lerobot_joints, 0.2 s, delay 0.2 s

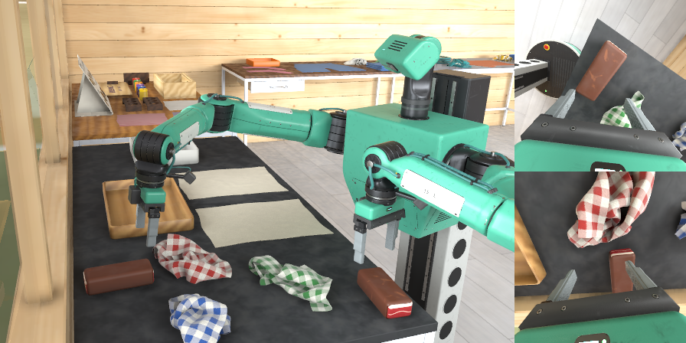R joints 102 26 -100 68 -85 85 -129, 754 -186 97, 13 -3 -99, 17 99 -1, 94. L joints 94 53 -77 136 104 -99 -2, 384 197 114, 0 0 -100, 100 6 0, 94. Torso joints 494. Base. Camera 1192 880 649, -55 -77 -33, -82 57 2
{"right_j1.pos": 101.8, "right_j2.pos": 25.9, "right_j3.pos": -100.1, "right_j4.pos": 67.9, "right_j5.pos": -84.8, "right_j6.pos": 85.2, "right_j7.pos": -129.1, "right_grip.pos": 85, "left_j1.pos": 94.4, "left_j2.pos": 52.9, "left_j3.pos": -76.8, "left_j4.pos": 136.1, "left_j5.pos": 103.8, "left_j6.pos": -99.4, "left_j7.pos": -1.9, "left_grip.pos": 85, "t1.pos": 493.6, "forward.pos": 0.0, "left.pos": 0.0, "turn_left.pos": 0.0}

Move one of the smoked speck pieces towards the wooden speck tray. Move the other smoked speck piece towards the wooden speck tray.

{"right_j1.pos": 99.3, "right_j2.pos": 16.5, "right_j3.pos": -99.9, "right_j4.pos": 52.2, "right_j5.pos": -85.9, "right_j6.pos": 83.7, "right_j7.pos": -133.3, "right_grip.pos": 82, "left_j1.pos": 90.9, "left_j2.pos": 57.0, "left_j3.pos": -76.2, "left_j4.pos": 138.1, "left_j5.pos": 101.1, "left_j6.pos": -99.1, "left_j7.pos": -21.1, "left_grip.pos": 82, "t1.pos": 493.6, "forward.pos": -0.1, "left.pos": 0.0, "turn_left.pos": 0.0}
